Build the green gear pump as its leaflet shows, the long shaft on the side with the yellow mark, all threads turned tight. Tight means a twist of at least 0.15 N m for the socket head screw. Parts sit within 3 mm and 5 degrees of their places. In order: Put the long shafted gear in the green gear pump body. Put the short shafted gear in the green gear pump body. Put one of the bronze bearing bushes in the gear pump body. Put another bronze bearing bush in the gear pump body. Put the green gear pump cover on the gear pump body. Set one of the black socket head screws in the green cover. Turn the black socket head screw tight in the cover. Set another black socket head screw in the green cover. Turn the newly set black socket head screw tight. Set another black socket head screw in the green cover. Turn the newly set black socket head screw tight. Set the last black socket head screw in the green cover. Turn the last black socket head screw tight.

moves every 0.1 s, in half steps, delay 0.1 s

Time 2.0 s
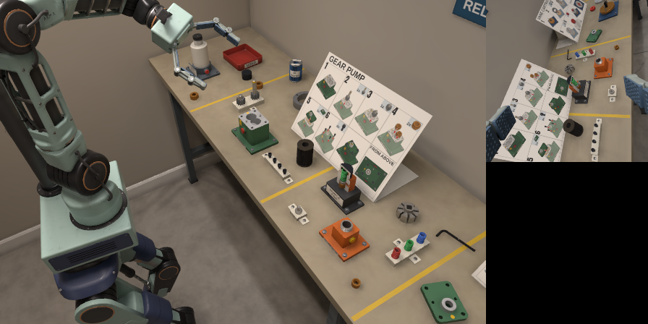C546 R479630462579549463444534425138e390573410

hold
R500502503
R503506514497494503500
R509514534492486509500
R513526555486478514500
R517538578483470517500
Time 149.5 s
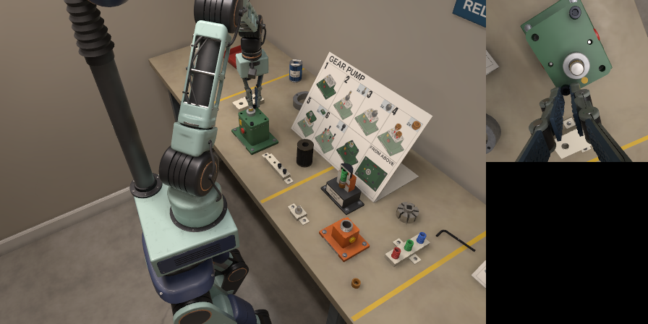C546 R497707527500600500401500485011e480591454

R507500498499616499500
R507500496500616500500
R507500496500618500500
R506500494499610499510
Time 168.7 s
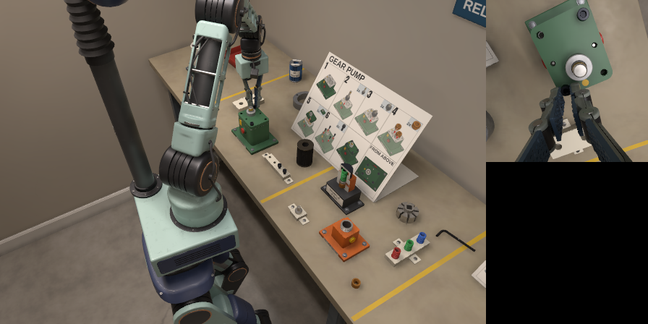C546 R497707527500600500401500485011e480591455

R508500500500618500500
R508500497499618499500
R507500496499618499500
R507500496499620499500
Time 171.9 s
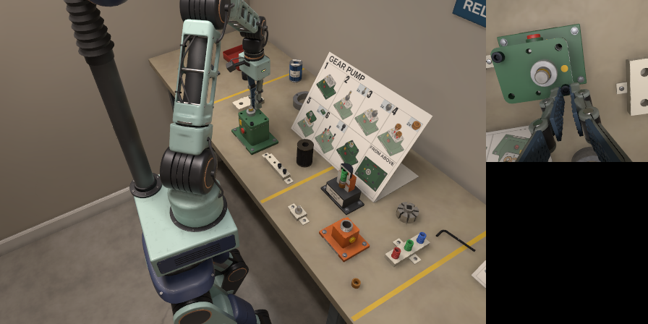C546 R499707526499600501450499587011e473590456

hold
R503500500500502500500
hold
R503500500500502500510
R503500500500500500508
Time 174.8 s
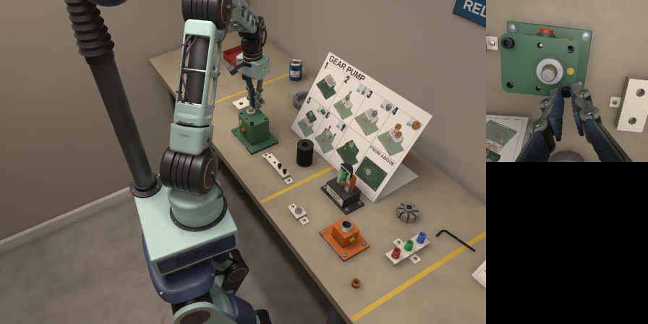C546 R498707526500600500429500571012e474590456

hold
hold
R499500499499502501510
R499500499499502501507
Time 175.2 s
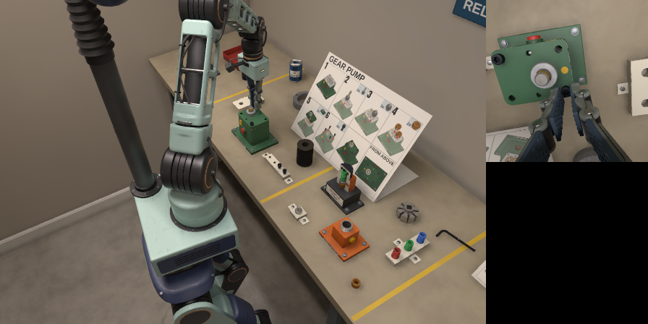C546 R498707526501600500442500582012e473590456

R499500499501500501500
hold
R499502496500494500500
R499502499500464500500
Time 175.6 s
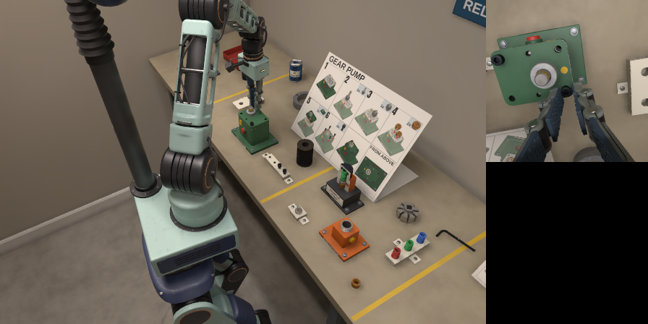C546 R498707526500600500443500582018e473590456

R497502500500434500500
R499502501500420500500
R500502503500418500500
R500502503500418500500
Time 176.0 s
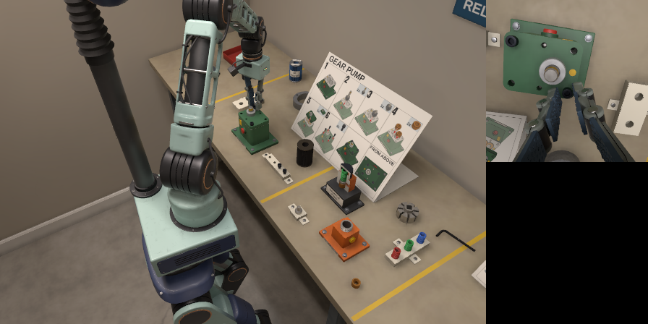C546 R498707526500600500415500553019e476590455

R500502503501424501481
R499502501501452501500e504502499
R499502501500484500500
hold
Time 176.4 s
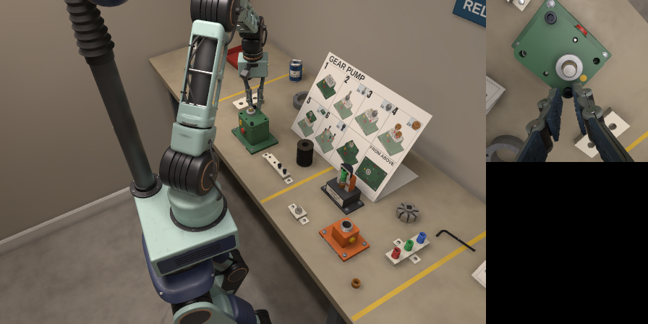C546 R498707526500600500400500505014e479590454

hold
hold
R501500501500506500500
R503500500500538500500
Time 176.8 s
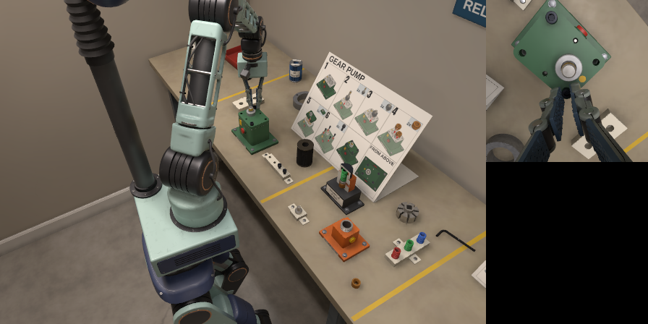C546 R497707526500600500400500503012e478591455

R503500500500574500500
R504500499500592500500
R503500497500588500500
R501500499500554500500
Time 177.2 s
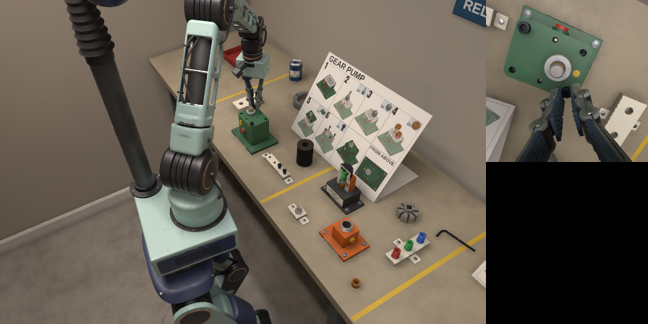C546 R498707526500600500412500547011e476590455

R501500499500520500500
hold
hold
R501500499500500500510
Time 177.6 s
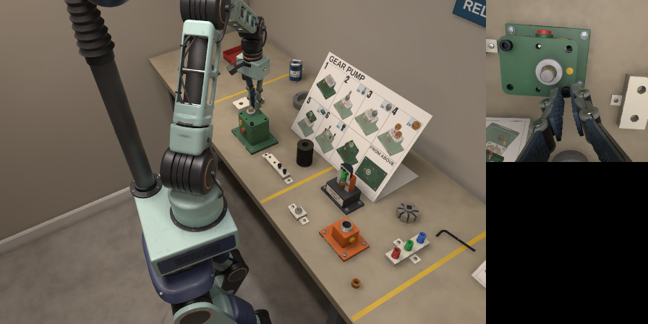C546 R498707526500600500425500567011e474590456

R501500499500500500508
hold
hold
hold
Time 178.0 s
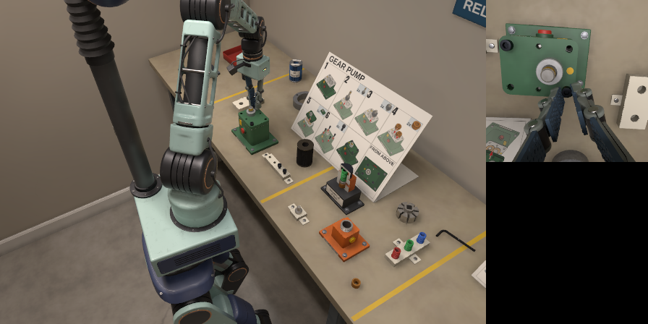C546 R498707526500600500425500567019e474590456

hold
R500488500
R500474500
R499458499
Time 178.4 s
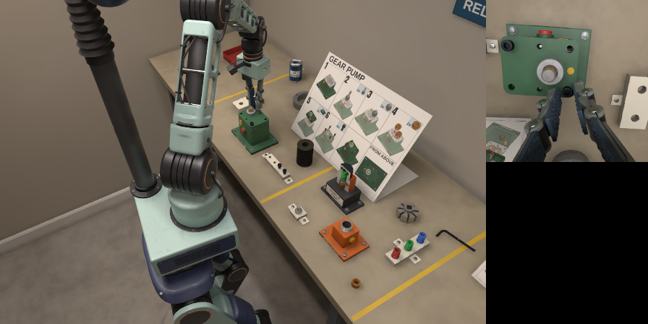C546 R498706526500600500425500567020e474589454

R500452494500496500503
R508454477500484500500
R516462455499472501500
R523474428499460501500
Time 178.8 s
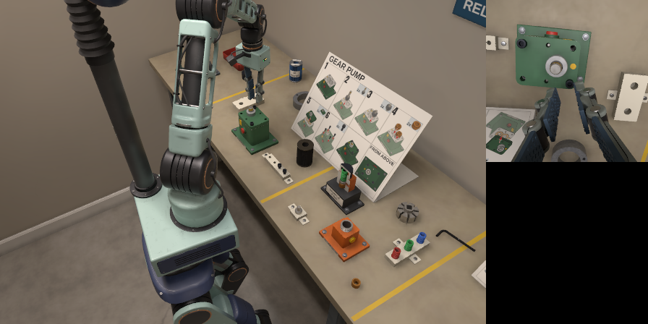C546 R499697524501600500422500562023e473586450

R530482409500452500500
R533492398500450500500
R533498398500450500500
R534506399500450500500
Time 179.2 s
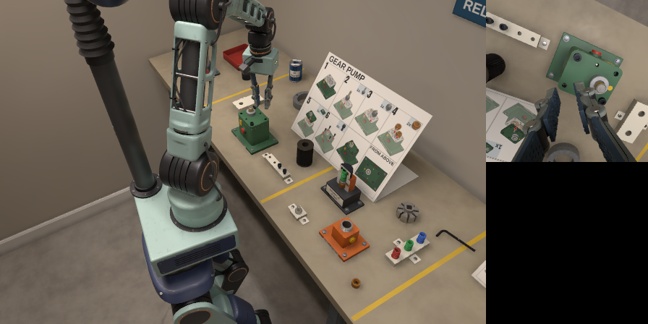C546 R506693502500600501404500528023e472578431

R533514401497450500500
R531532405497448500500
R529550416499448499500
R523572430499448499500
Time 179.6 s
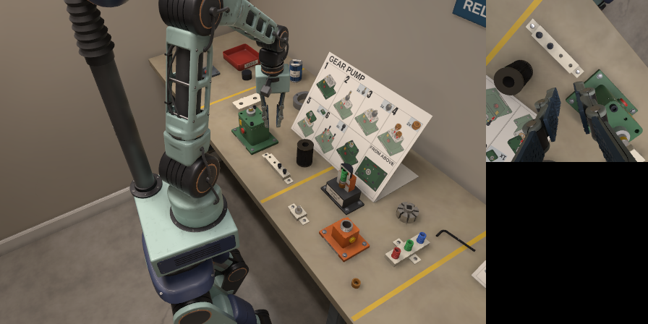C546 R512696483500600501400500495023e471576423

R515584450499452499500
R510580473499458499500
R504566487500468500500
R501548493500480500500
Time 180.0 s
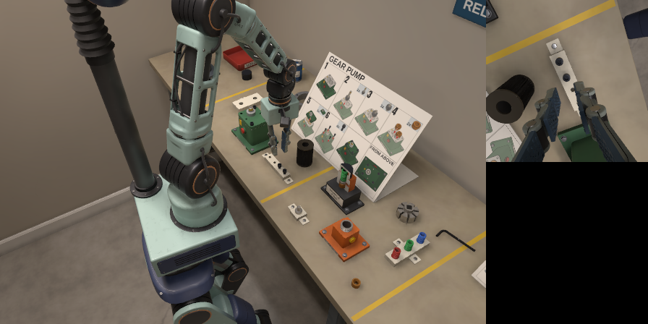C546 R516713472500600500408500460023e478578426

R501530499499490499500
R499516501
hold
hold
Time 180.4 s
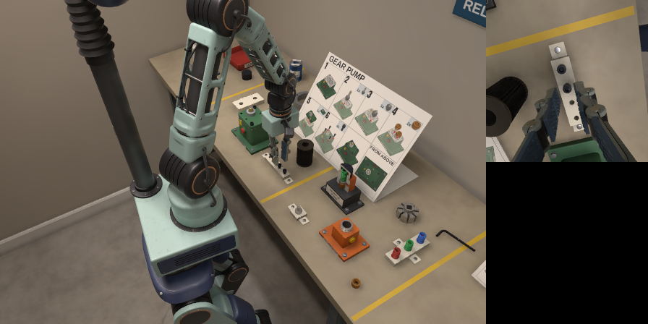C546 R516721471500600499413500451023e483580431

hold
R501510499
R501520499
R499524499
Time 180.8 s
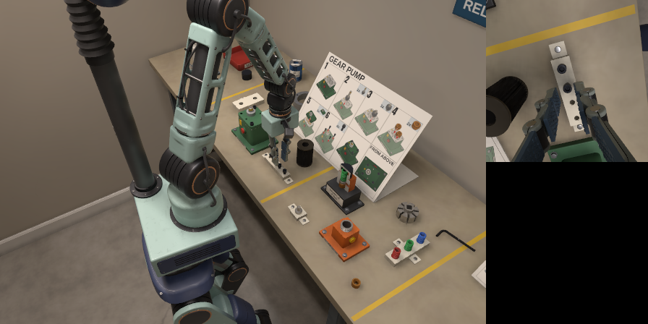C546 R516722471500600500413500451023e484581432

R499524499
R500514500
hold
hold
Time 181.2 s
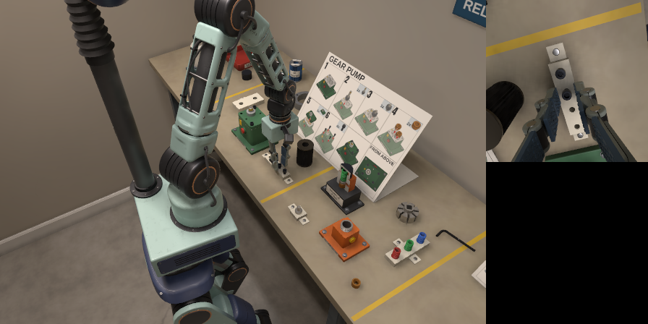C546 R516726471500600499413500451023e486582434

R500500500500500500477
hold
hold
hold
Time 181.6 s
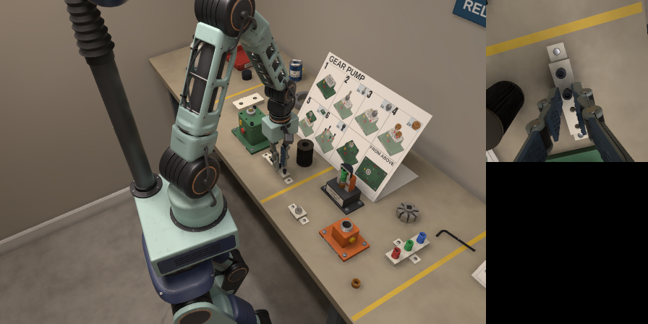C546 R516726471500600499413500451012e486582434

hold
hold
hold
hold
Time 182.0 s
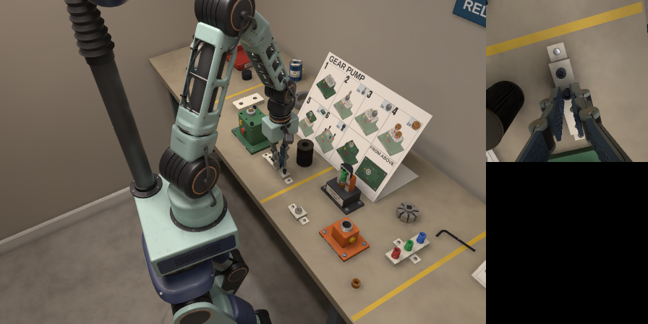C546 R516726471500600499413500451012e486582434

R500490500
R500480500
R500474500
R500468500
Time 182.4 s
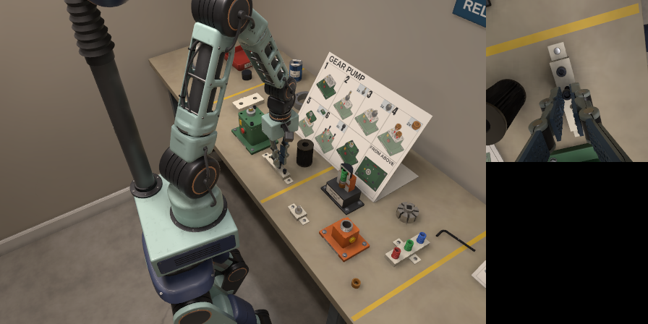C546 R516723471500600500413500451012e484581432

R500458500500494500500
R499450501500484500500
R500446503500468500500
R499442504500454500500
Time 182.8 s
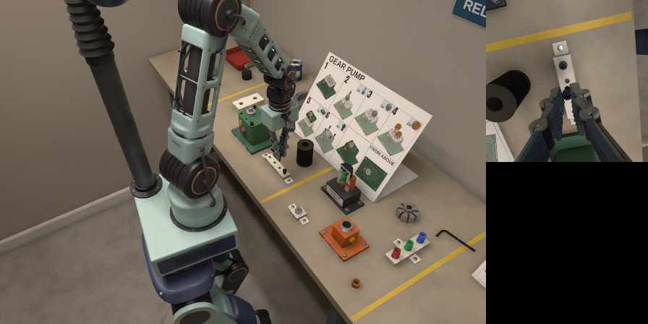C546 R516714471500600500417500444012e479578427

R497442509501446501500
R497442514500444500500
R497442520499444501500
R493446527499444501500
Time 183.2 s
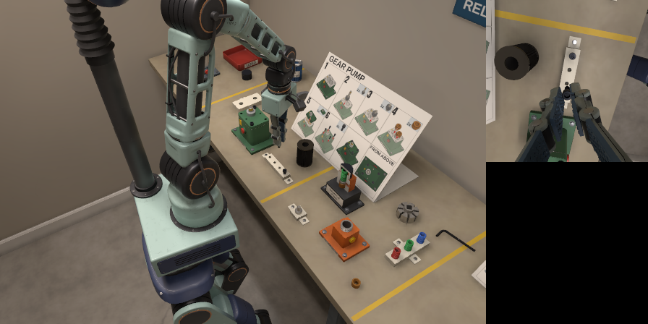C546 R515701473501600500447500415012e473576420

R492452537500442500500
R489458543500442500500
R488470550501444501500
R487480557501444501500
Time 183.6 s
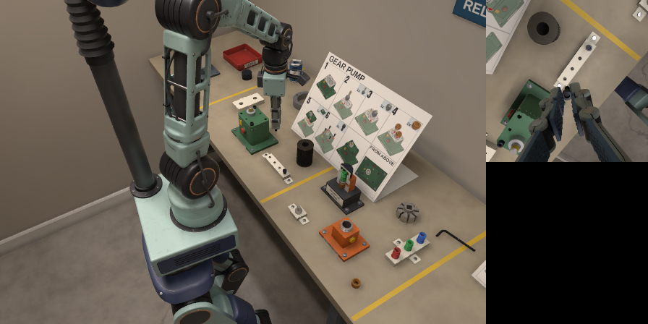C546 R513690483500600500493500400012e471575420

R485490561500444500500
R485498561500444500500
R485502561503444500500e517510537
R487506562503442500500
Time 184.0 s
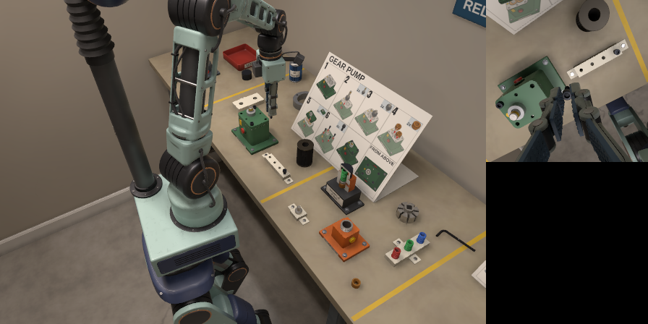C546 R510689494500600499530499405012e475577425

R487512560501444499500
R487518554500446500500
R489524540501454501500
R493530524503464500500
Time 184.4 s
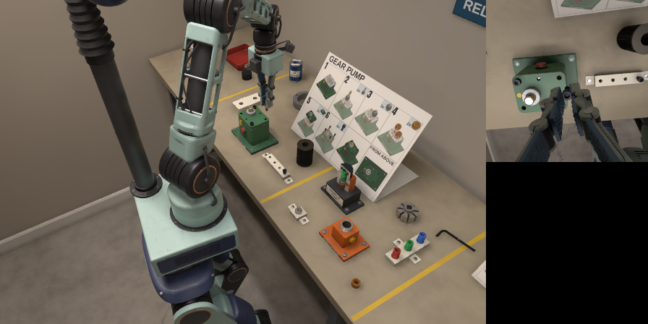C546 R507693508500600499570499428012e481581435

R497532511503480500500
R500528503
R500516500
hold
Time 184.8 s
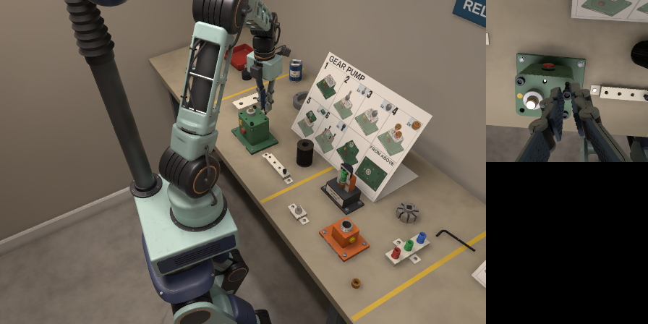C546 R507698509500600500576500435012e484583438

hold
hold
R500508500
R500518500
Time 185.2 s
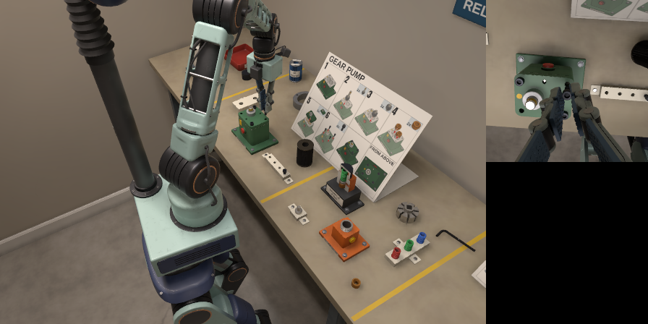C546 R507698509500600500576500435012e484583438

R500522500
R500522500
R500520500
R500520500
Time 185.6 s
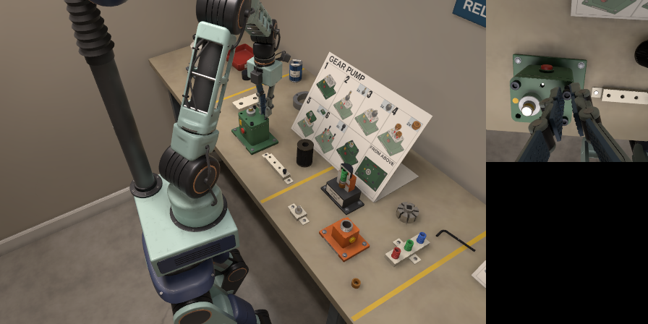C546 R507703509500600500576500435012e485584439

R499518499
R499516499
R500510500
hold
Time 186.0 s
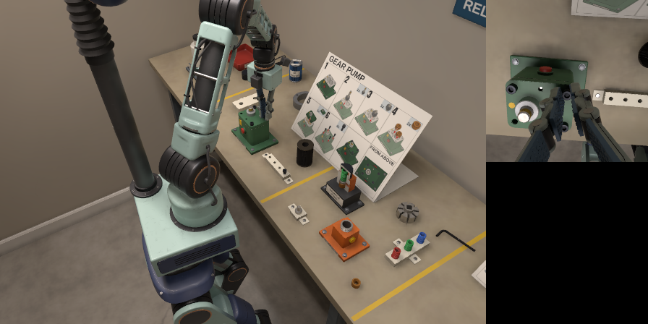C546 R506706509500600500576500435012e486585441

hold
R501504499500546500500
R501502499500594500500
R501502499497610500500
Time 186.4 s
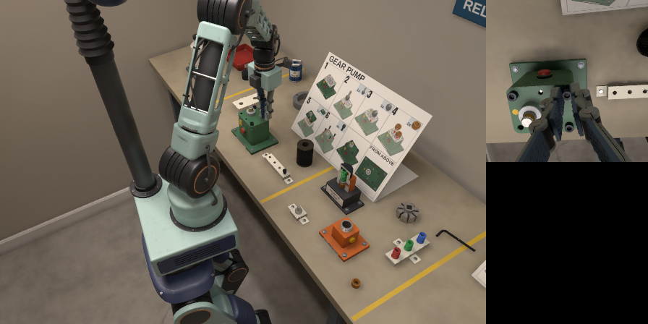C546 R506706509500600501558501418012e485585441

R501502499497612500500
R501502499499612499500e473500513
R501502499500610500500
R501502499500612500500
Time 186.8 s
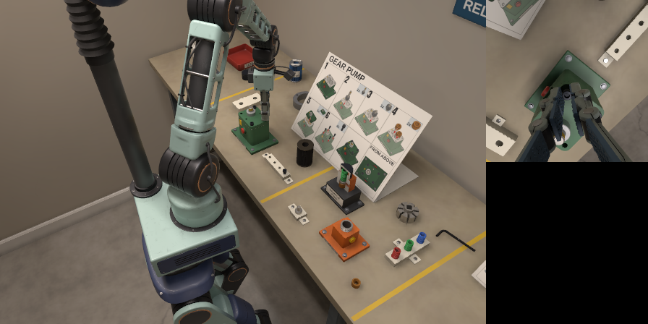C546 R506706509500600500477500403012e480584443

R501502499497610500500
R501502499497610500500
R501502499500612500500
R501502499500612500500e476502513
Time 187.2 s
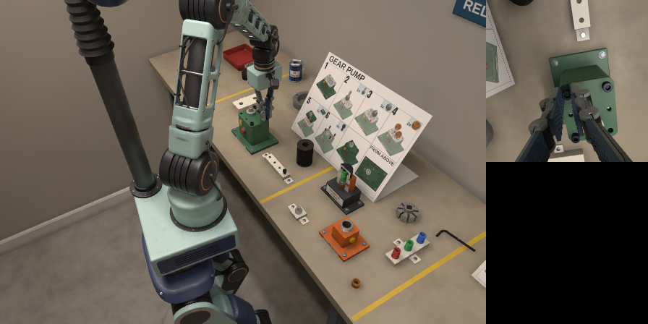C546 R506706509500600501408500461012e475584445

R501502499499612501500
R503502500497610500500
R503502500499612499500
R503502500500612500500
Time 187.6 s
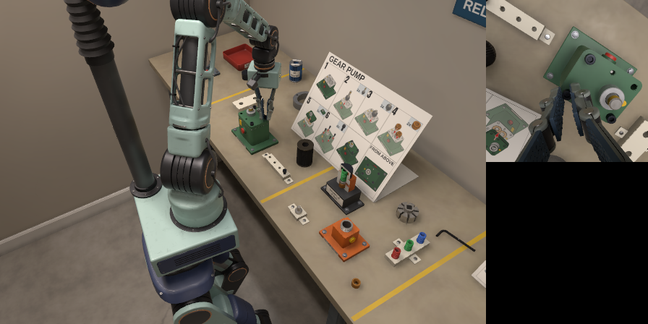C546 R506706509500600500410500544012e470585448

R503502500500610500500
R503502500500610500500e473504516
R503502500499610499500
R503502500499612499500
